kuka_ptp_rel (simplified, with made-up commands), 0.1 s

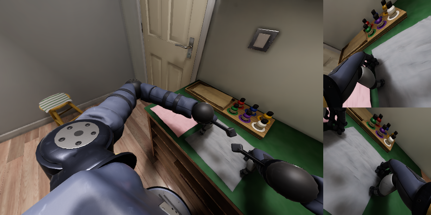R joints 88 40 -102 133 -138 86 -80, 438 -105 15, 0 0 -100, 100 -3 0, 50, tips 15 15 124, 21 78 126, 4 82 125, -13 77 122, -27 82 110. L joints 71 39 -82 123 40 -86 78, 488 92 16, 0 0 -100, -100 8 0, 52, tips 15 -14 125, 21 -80 126, 4 -82 126, -13 -78 122, -27 -81 109. Torso joints 575. Base. Camera 110 54 488, 52 47 -72, 67 -74 0

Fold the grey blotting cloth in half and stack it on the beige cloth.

R: PTP_REL {A1 0.13, A2 -0.07, A3 -0.11, A4 0.20, A5 0.11, A6 0.08, A7 -0.38}
R: GRIP(41.7)
R: SET_thumb({thumb_x 0.0, thumb_y 1.3, thumb_z 0.0})
R: SET_index({index_x 0.0, index_y -3.2, index_z 0.0})
R: SET_ring({ring_x 0.0, ring_y -1.9, ring_z 0.0})
R: SET_little({little_x 0.0, little_y -1.3, little_z 0.1})
L: PTP_REL {A1 -0.04, A2 0.03, A3 -0.01, A4 0.28, A5 -0.06, A6 -0.18, A7 0.17}
L: GRIP(43.8)
L: SET_thumb({thumb_x 0.1, thumb_y -2.2, thumb_z 0.0})
L: SET_index({index_x 0.0, index_y 1.2, index_z 0.0})
L: SET_middle({middle_x 0.0, middle_y 1.3, middle_z 0.1})
L: SET_ring({ring_x 0.0, ring_y 3.2, ring_z 0.0})
L: SET_little({little_x 0.1, little_y 3.6, little_z -0.4})
